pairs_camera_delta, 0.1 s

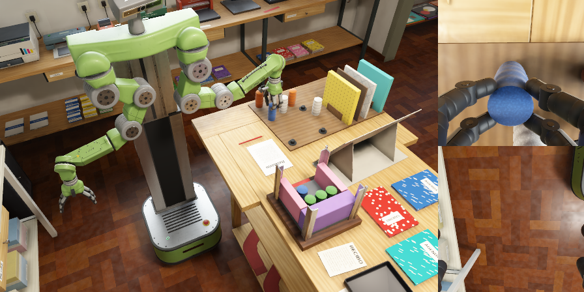R -667 272 1576, -6 76 65, 91 -22 34, 126, tips 18 -74 147, 18 74 147, -18 74 147, -18 -74 147. L 285 -218 1767, 6 71 70, -41 -62 67, 26, tips 19 20 147, 18 -21 147, -18 -21 147, -18 20 147. Base. Camera 2070, -6 -71 -70

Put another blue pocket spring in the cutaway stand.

R: position x=+0 y=+0 z=+0 thumb thumb_x=+0 thumb_y=+0 thumb_z=+0 index index_x=+0 index_y=+0 index_z=+0 middle middle_x=+0 middle_y=+0 middle_z=+0 ring ring_x=+0 ring_y=+0 ring_z=+0 | L: position x=+0 y=+0 z=+0 grip=-17 thumb thumb_x=+0 thumb_y=-10 thumb_z=-3 index index_x=+0 index_y=+13 index_z=-4 middle middle_x=+0 middle_y=+15 middle_z=-6 ring ring_x=+0 ring_y=-13 ring_z=-5 | base forward=+0 left=+0 turn_left=+0.0
